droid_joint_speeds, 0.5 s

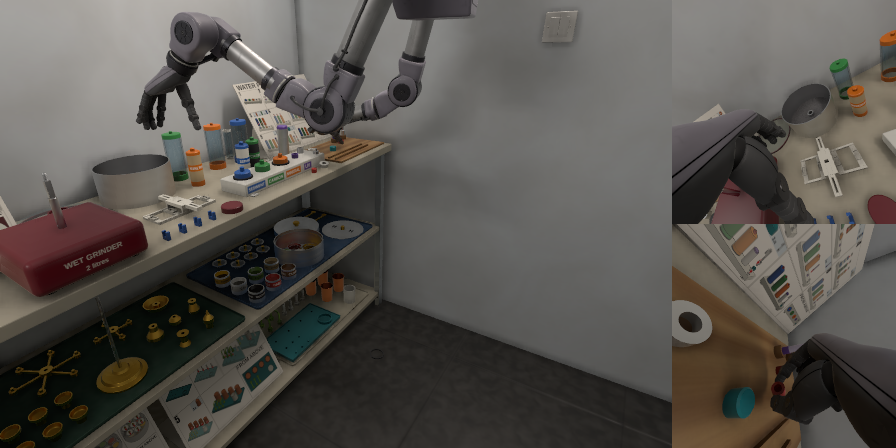R joints 7 5 66 -52 -77 60, 405 -459 858, -39 -42 -82, 57 -81 14, 5, tips 15 32 124, 22 61 126, 5 44 66, -12 42 58, -27 39 53. L joints 19 3 107 3 -89 1, 553 285 1065, 0 0 -100, -100 0 0, 96, tips 15 12 123, 26 -105 124, 5 -106 125, -16 -106 122, -40 -102 103. Torso joints 597. Base. Camera -142 1084 1252, 32 -85 -42, -94 -34 -3

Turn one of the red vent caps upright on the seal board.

[0.02, 0.00, -0.06, 0.00, 0.02, 0.00, 1.00, 0.000, 0.000, 0.000, -0.002, 0.000, -0.001, 0.000, 0.000, 0.000, 0.000, 0.000, 0.000, 0.000, 0.000, 0.000, 0.00, 0.00, 0.00, 0.00, 0.00, 0.00, 0.00, 0.000, 0.000, 0.000, 0.000, 0.000, 0.000, 0.000, 0.000, 0.000, 0.000, 0.000, 0.000, 0.000, 0.000, 0.000, 0.000, 0.000, 0.000, 0.000]
